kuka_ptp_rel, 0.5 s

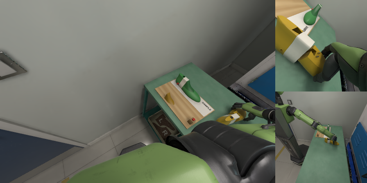R joints -50 72 34 49 64, 142 -748 40, 2 -18 -98, 100 4 1, 69, tips 15 5 124, 24 88 125, 6 89 125, -11 43 56. Torso joints 724. Base. Camera 117 -23 677, 53 -18 -83, -32 -95 0

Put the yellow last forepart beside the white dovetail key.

PTP_REL {A1 0.13, A2 0.00, A3 0.05, A4 -0.20, A5 0.03}
GRIP(53.5)
SET_torso({t1 -7.0})
